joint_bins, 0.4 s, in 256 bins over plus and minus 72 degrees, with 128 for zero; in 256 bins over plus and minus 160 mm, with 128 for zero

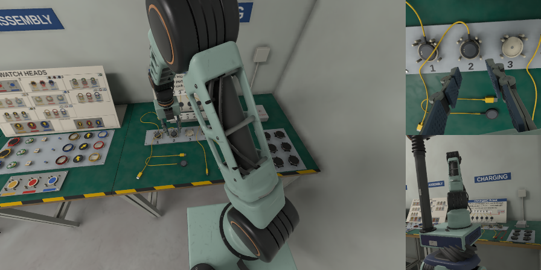R joints -32 33 -7 103 6 44 10, 474 222 78, 2 1 -100, 21 -98 0, 46. Torso joints 322. Base. Camera -6 127 650, 60 -7 -79, -11 -99 0

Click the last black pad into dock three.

136 114 143 153 117 118 80 85 128 128 128 128
